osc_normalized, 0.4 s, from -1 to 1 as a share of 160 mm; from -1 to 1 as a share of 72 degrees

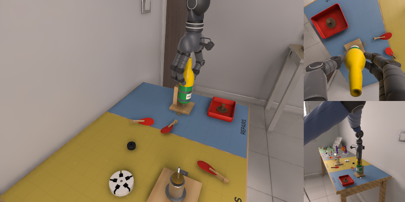R 664 -239 148, 1 0 -100, 50 87 0, 50, tips 0 -37 176, 15 35 178, -15 36 178. Base. Camera 536 401 436, 34 -77 -54, -91 -41 1

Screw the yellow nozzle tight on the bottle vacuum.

[0.000, -0.001, -0.003, 0.000, -0.001, -0.004, 0.51, 0.000, -0.179, 0.061, 0.000, 0.138, 0.036, 0.000, 0.157, 0.042, 0.000, 0.000, 0.000]
